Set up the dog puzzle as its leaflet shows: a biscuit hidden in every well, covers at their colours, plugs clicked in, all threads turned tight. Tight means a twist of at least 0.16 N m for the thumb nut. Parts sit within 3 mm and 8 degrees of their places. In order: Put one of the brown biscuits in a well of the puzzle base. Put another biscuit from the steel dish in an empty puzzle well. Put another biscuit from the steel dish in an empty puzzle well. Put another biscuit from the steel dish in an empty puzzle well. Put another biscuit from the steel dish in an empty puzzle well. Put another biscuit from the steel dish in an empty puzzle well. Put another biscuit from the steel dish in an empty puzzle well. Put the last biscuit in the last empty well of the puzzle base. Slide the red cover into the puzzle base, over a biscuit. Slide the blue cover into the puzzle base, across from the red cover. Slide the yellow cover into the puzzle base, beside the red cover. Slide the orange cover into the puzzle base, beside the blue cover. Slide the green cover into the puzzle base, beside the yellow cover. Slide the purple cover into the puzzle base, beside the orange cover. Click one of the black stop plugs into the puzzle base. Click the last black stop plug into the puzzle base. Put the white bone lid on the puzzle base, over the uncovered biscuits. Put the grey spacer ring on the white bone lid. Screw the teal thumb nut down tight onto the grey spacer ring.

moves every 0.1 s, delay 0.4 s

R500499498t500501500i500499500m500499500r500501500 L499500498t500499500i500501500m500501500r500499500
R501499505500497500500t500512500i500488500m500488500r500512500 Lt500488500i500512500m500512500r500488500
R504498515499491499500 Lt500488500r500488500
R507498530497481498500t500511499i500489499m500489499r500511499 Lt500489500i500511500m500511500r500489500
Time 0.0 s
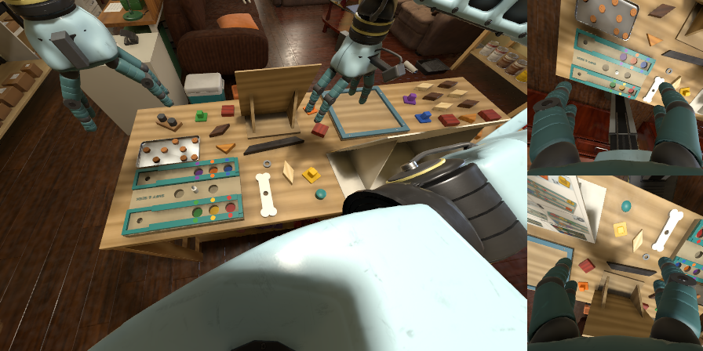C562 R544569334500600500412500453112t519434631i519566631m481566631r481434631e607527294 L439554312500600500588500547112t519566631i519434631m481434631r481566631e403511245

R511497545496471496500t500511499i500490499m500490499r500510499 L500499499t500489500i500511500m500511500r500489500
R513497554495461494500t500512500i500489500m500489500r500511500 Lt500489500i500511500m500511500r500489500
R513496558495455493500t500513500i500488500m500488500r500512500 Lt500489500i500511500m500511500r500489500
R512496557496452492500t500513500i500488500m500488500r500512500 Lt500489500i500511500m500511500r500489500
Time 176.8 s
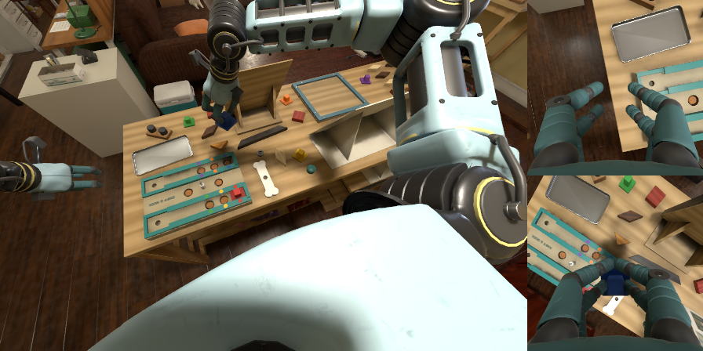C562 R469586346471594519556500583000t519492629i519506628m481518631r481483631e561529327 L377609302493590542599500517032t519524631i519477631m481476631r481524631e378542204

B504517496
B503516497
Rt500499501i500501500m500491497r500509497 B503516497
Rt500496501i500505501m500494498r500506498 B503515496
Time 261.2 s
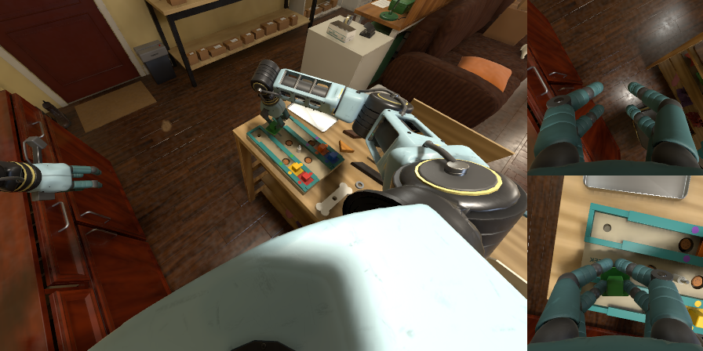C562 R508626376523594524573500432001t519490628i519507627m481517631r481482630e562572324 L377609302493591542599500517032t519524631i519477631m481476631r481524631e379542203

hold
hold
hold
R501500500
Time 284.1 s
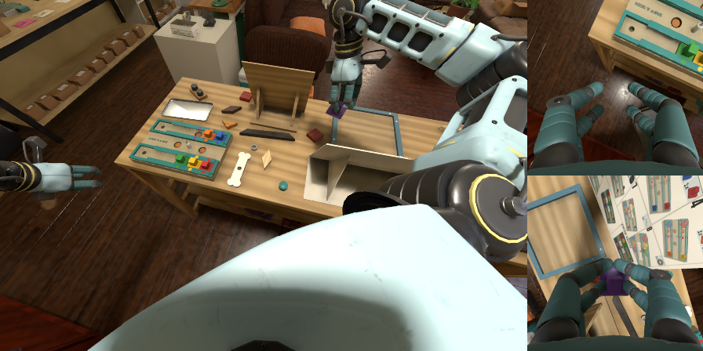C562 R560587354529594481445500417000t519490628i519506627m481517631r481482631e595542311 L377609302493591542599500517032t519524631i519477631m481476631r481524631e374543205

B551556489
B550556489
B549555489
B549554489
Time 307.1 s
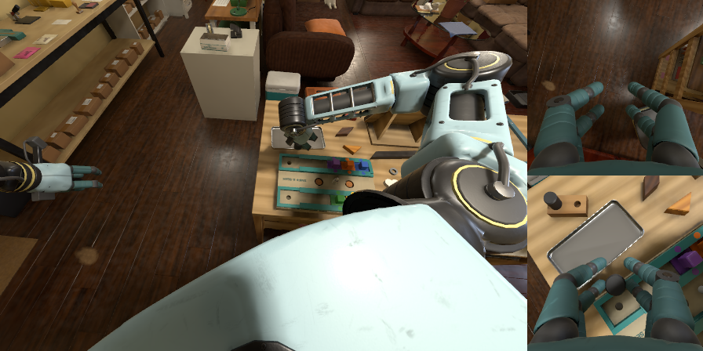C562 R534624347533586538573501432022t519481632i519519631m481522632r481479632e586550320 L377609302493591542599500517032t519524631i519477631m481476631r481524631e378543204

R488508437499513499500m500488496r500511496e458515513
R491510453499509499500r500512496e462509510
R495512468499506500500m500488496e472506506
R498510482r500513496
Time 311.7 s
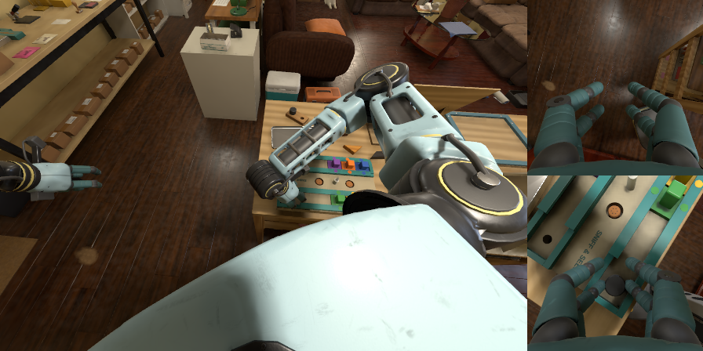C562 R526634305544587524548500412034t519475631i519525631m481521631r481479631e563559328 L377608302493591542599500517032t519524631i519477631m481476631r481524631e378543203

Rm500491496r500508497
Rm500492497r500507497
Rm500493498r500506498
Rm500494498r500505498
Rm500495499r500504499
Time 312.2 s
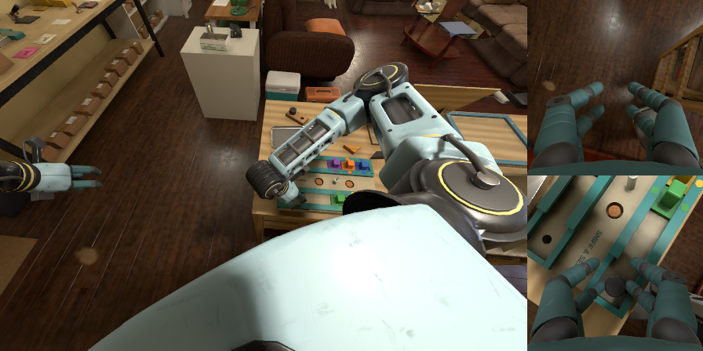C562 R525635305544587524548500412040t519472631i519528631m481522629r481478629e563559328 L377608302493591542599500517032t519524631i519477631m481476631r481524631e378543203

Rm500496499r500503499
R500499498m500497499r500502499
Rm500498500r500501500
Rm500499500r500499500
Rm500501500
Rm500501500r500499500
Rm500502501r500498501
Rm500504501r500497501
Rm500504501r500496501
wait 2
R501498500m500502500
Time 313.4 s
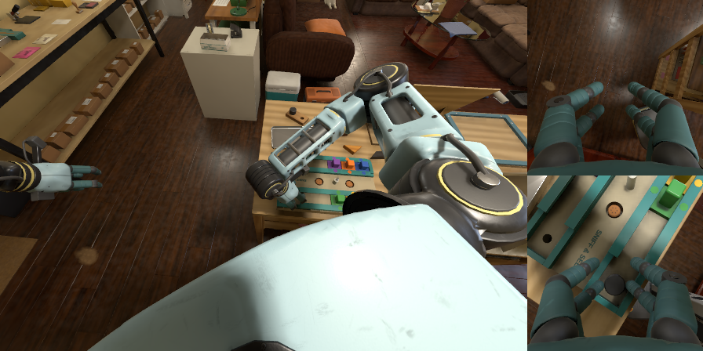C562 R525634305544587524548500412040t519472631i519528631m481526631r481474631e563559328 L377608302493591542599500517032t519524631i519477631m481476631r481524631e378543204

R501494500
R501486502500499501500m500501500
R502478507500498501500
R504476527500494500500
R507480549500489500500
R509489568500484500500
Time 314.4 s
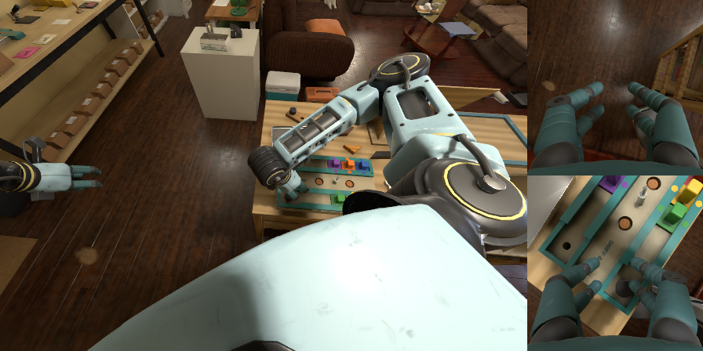C562 R526626315541587526555499416040t519472631i519528631m481528631r481472631e573552327 L377608302493590542599500517032t519524631i519477631m481476631r481524631e379543204

R509502583502473500500
R510502583502472500500
R510502583502472501500
R510501583502473501500e502498500
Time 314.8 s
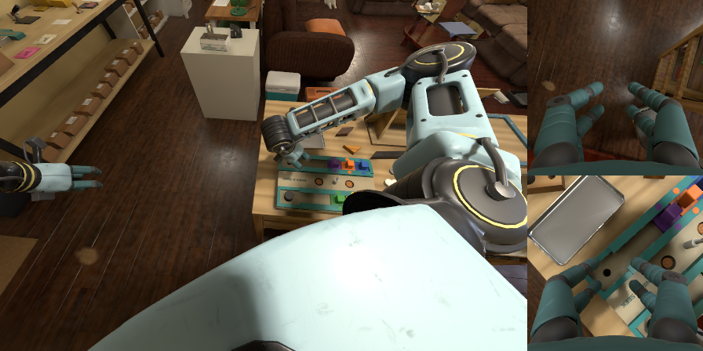C562 R528627343533587535574499432040t519472631i519528631m481528631r481472631e581548323 L377609302493591542599500517032t519524631i519477631m481476631r481524631e378543204

R509501583502474501500e494499504
R509501583502475501500e485500508
R508502581502477501500
R508503574503480501500
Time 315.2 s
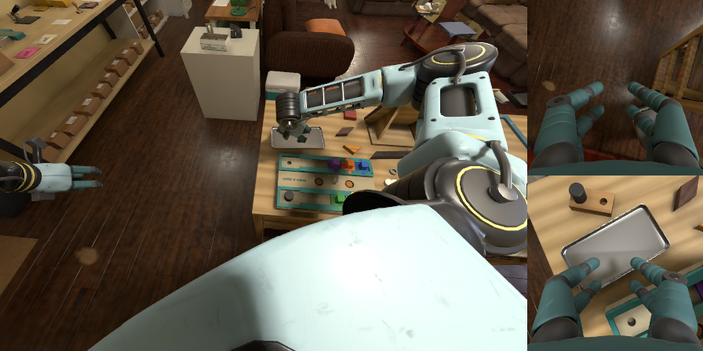C562 R531628371521587544591499458040t519472631i519528631m481528631r481472631e584547321 L377609302493590542599500517032t519524631i519477631m481476631r481524631e378543204

R507504564503483501500
R506508547503488501500
R504511531502492500500
R502509516
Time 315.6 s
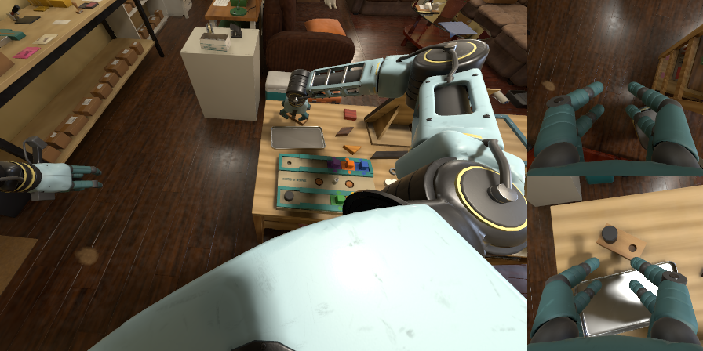C562 R533629398508588547599500484040t519472631i519528631m481528631r481472631e578548324 L377609302493590542599500517032t519524631i519477631m481476631r481524631e378543203

R501505507
R500502502501499500500
hold
hold
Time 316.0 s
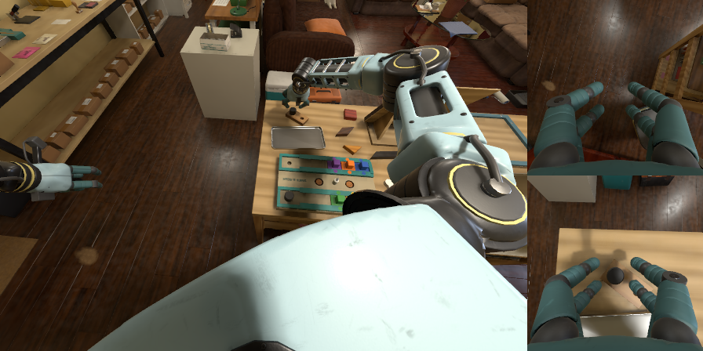C562 R535632414501587549600500498040t519472631i519528631m481528631r481472631e570553327 L377609302493591542599500517032t519524631i519477631m481476631r481524631e378543203

hold
R500499498
hold
hold
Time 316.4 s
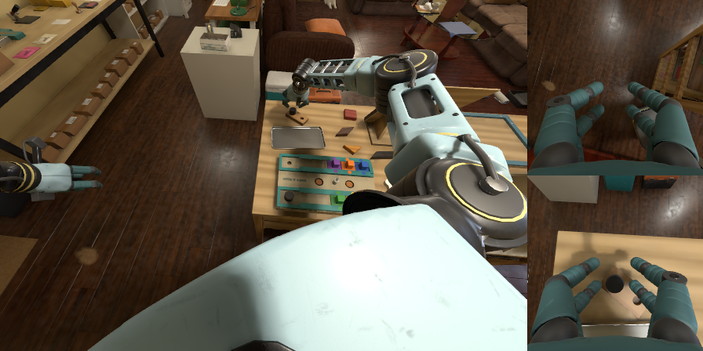C562 R534633415500587550600500499040t519472631i519528631m481528631r481472631e569553327 L377609302493591542599500517032t519524631i519477631m481476631r481524631e378543203

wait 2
R500505498
R500511498
R500514498
R500512499
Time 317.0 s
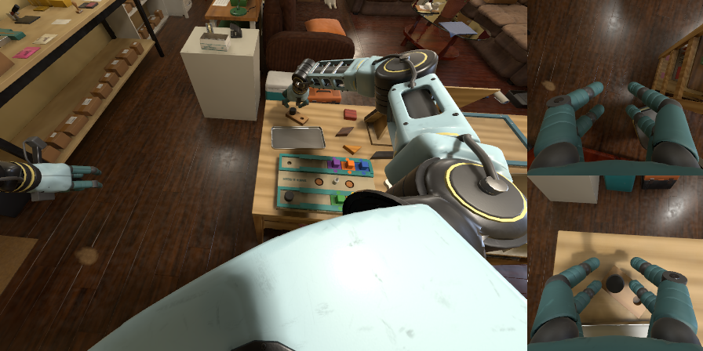C562 R534633415500587550600500499040t519472631i519528631m481528631r481472631e569553327 L377609302493591542599500517032t519524631i519477631m481476631r481524631e378543203

R500508499
hold
hold
hold
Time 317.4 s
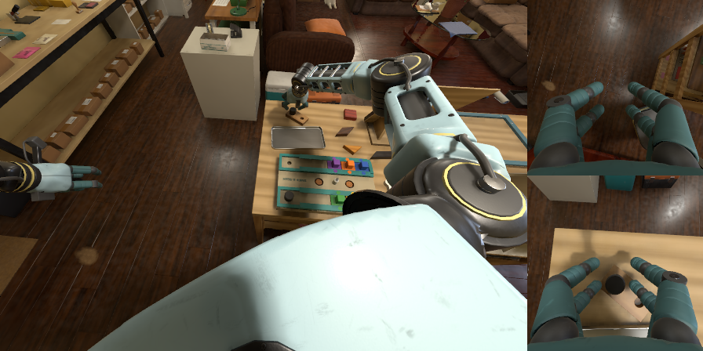C562 R534637415500587550600500499040t519472631i519528631m481528631r481472631e568555327 L377609302493591542599500517032t519524631i519477631m481476631r481524631e378543203

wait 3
Rt500506500i500495500m500495500r500505500
R500500498
Rt500506500i500495500m500495500r500505500
Rt500505500i500495500m500495500r500505500
Ri500495500m500495500r500505500
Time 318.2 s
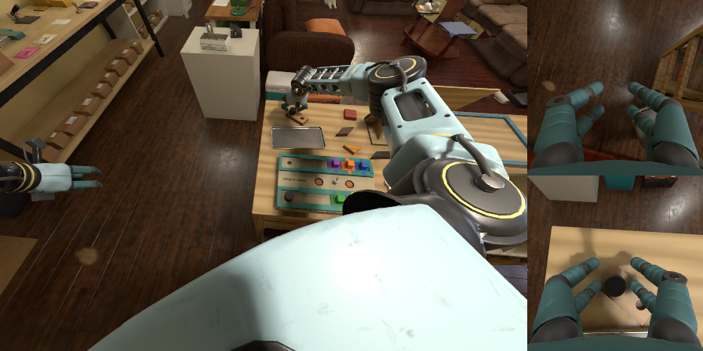C562 R534638415500587550600500499040t519472631i519528631m481528631r481472631e567556327 L377609302493591542599500517032t519524631i519477631m481476631r481524631e378543203

Rt500503499i500495499m500495499r500504499
Rt500507497i500488496m500487496r500512496
R501498499t500499500i500499500m500496500r500504500
R501489498t500498501i500502501m500496500
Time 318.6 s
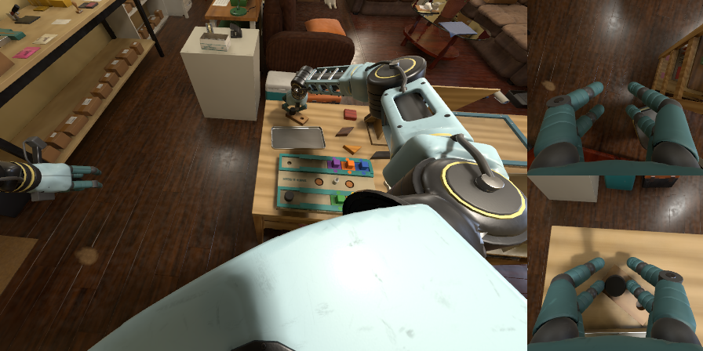C562 R534638415500587550600500499025t519480631i519522631m481523631r481477631e567556327 L377609302493591542599500517032t519524631i519477631m481476631r481524631e378543203

R499479496501498501500m500495500r500504500
R490470484501491501500m500494499r500505499
R480468468500483500500m500494499r500506499
R469471453500473500500i500501500m500493498
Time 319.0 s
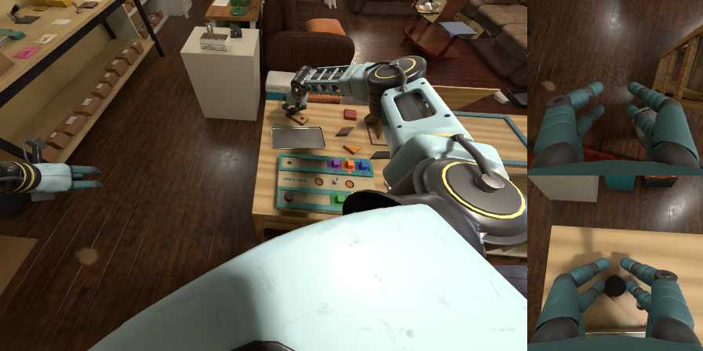C562 R534638415500587550600500499016t519483630i519515630m481522631r481478631e568556327 L377609302493591542599500517032t519524631i519477631m481476631r481524631e378543203

R462476443500466500500r500507498e533484487
R458481437500462500500m500492498r500508498e528488486 Le500499503
R458484437499461500500m500492498
R461487441499466500500m500491498r500509498
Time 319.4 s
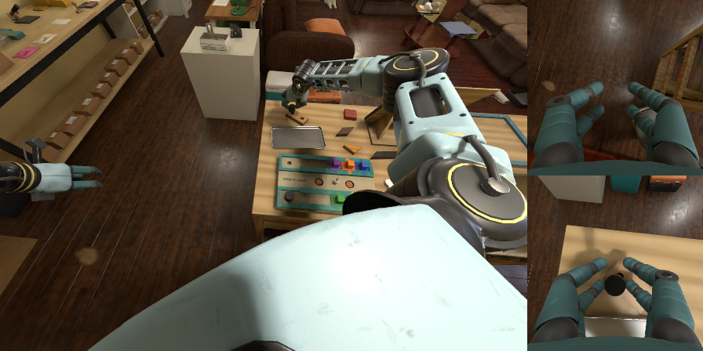C562 R530629409494586550599500511021t519481631i519518631m481522632r481478632e577549324 L377609302493591542599500517032t519524631i519477631m481476631r481524631e378543203

R466489449499472500500r500509497
R474491460499480501500m500490497r500510497
R482494471499486501500
R490497482r500510497
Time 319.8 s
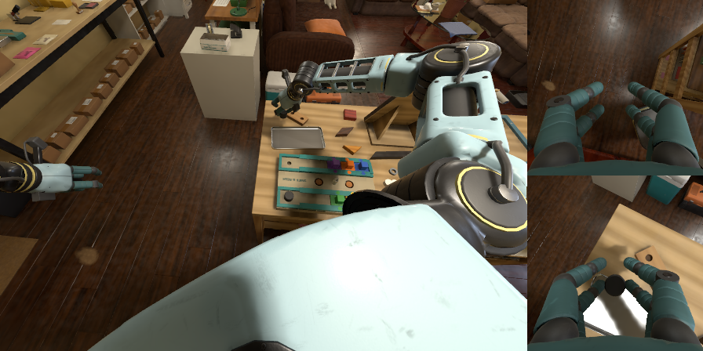C562 R516623389475586544586499550021t519481631i519519631m481522632r481478632e586546320 L377609302493591542599500517032t519524631i519477631m481476631r481524631e378543204

Rm500489497r500511497
Rm500489496
R500499498500499500500m500488496r500512496
hold
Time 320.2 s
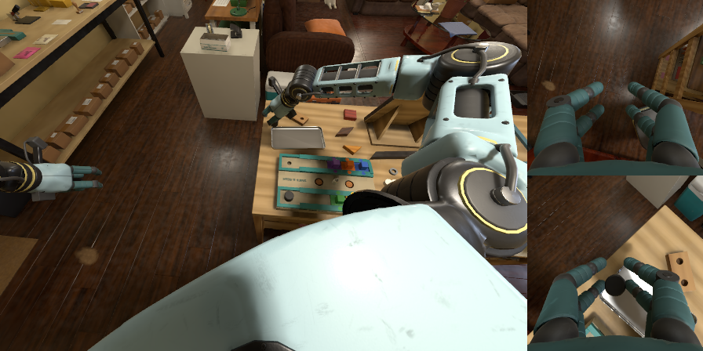C562 R508620377465586537573500569021t519481631i519519631m481522632r481478632e588546319 L377609302493591542599500517032t519524631i519477631m481476631r481524631e378543204

R500499499m500487496r500513496
B500500497
Rm500487495 B500498489
Rm500486495r500514495 B500496478
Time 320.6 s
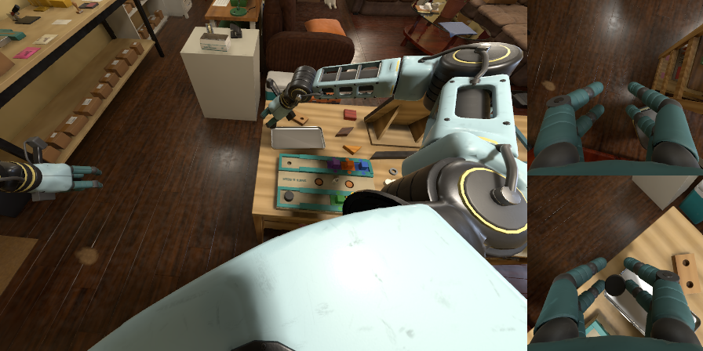C562 R507620375465586536571500570021t519481631i519519631m481521632r481479632e588546319 L377609302493591542599500517032t519524631i519477631m481476631r481524631e378543204

B500494466
B501493455
Rm500485495r500515495 B501491445
B500489437
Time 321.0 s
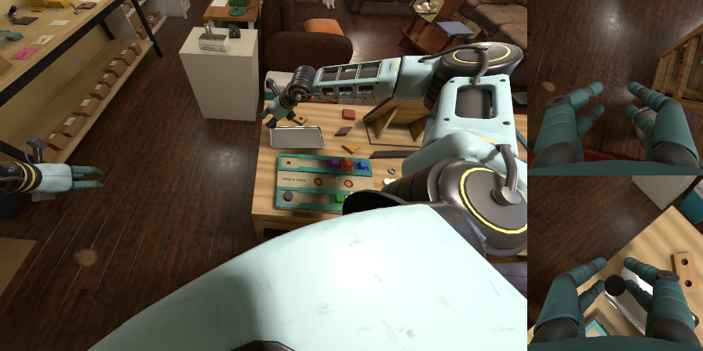C562 R507620375465586536571500570021t519481631i519519631m481521631r481479632e589546319 L377609302493590542599500517032t519524631i519477631m481476631r481524631e379543204

Rm500484495r500516495 B500488431
B500488426
Rr500516494 B500487422
Rm500483494r500517494 B500487421
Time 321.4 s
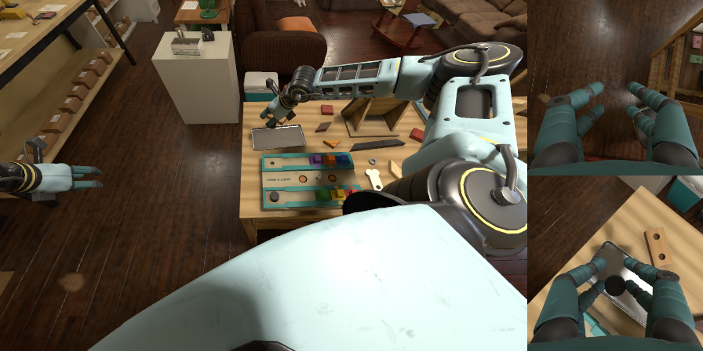C562 R507620375465586536571500570021t519481631i519519631m481521631r481479631e592546317 L377609302493591542599500517032t519524631i519477631m481476631r481524631e379543207

B500487423
Rm500482494 B500488426
Rr500518494 B500488430
B500489437
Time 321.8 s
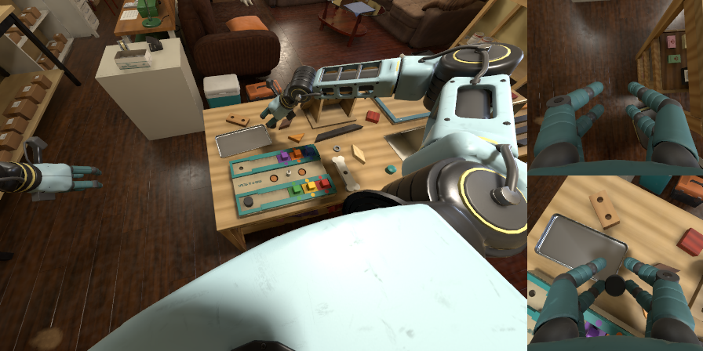C562 R507620375464586536571500570021t519481631i519519631m481521631r481479631e592546316 L377609302493591542599500517032t519524631i519477631m481476631r481524631e379543208

Rm500481494 B500491445
Rm500481493r500519493 B500493455
R499499498 B500494465
Rm500480493 B500496476
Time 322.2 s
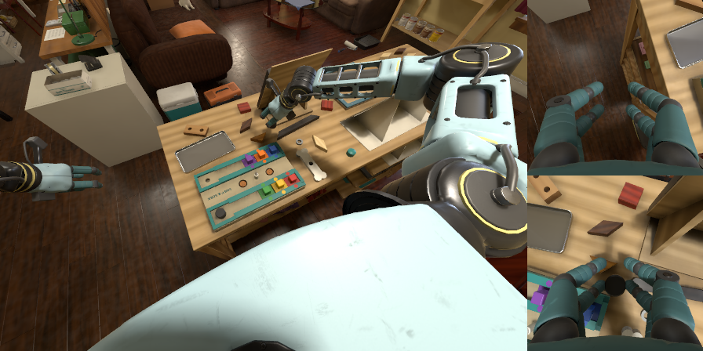C562 R507620375464586536571500570021t519481631i519519631m481521631r481479631e591546317 L377609302493591542599500517032t519524631i519477631m481476631r481524631e378543206

Rr500520493 B500498488
Rm500479493
hold
Rm500479492r500521492
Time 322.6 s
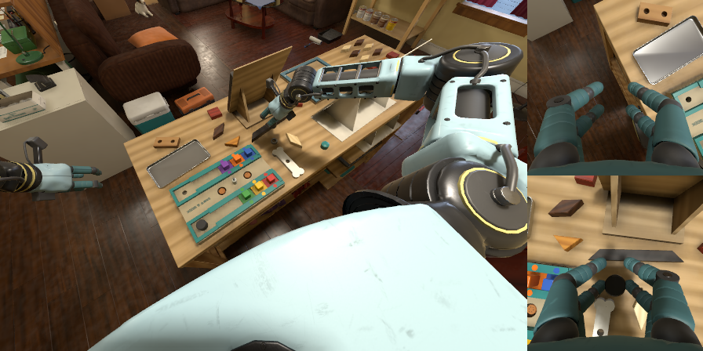C562 R506620375464586536571500570021t519481631i519519631m481521631r481479631e589546318 L377609302493591542599500517032t519524631i519477631m481476631r481524631e378543204

hold
Rm500478492r500522492
hold
Rm500478491
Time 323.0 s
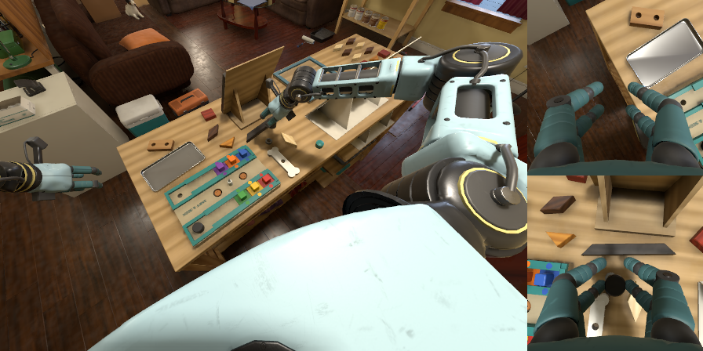C562 R507620375464586536571500570021t519481631i519519631m481521632r481479631e588546319 L377609302493591542599500517032t519524631i519477631m481476631r481524631e378543204

Rm500477491r500523492
hold
Rr500523491
hold
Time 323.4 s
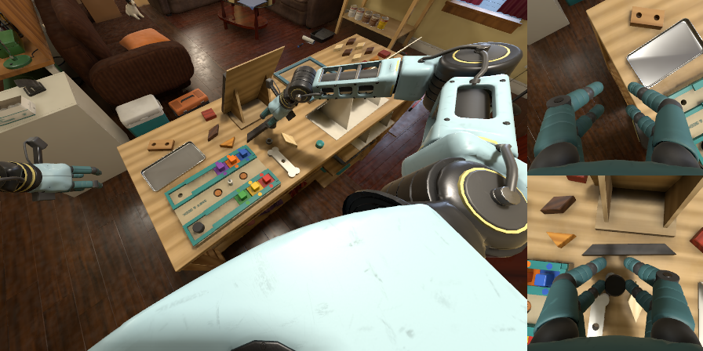C562 R507620375464586536571500570021t519481631i519519631m481521632r481479631e588546319 L377609302493591542599500517032t519524631i519477631m481476631r481524631e378543204

Rm500476490r500524491
Rr500524490
R495499494
R487498487500499500500m500475490r500525490
R473497476500497500500m500475489
R460496466500495500500
R450495458500493500500m500474489r500525489
R444494452500491500500r500526489e465496517
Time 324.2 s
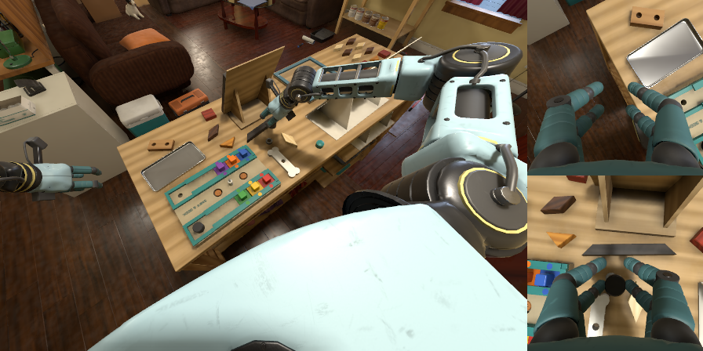C562 R506620375464586536571500570021t519481631i519519631m481521632r481479632e588546319 L377609302493591542599500517032t519524631i519477631m481476631r481524631e378543204

R441495450500490500500e461495517
R440496449500490500500e455496517
R440499448500489500500m500473488e452500515
R440500448500489500500r500527488e448501513
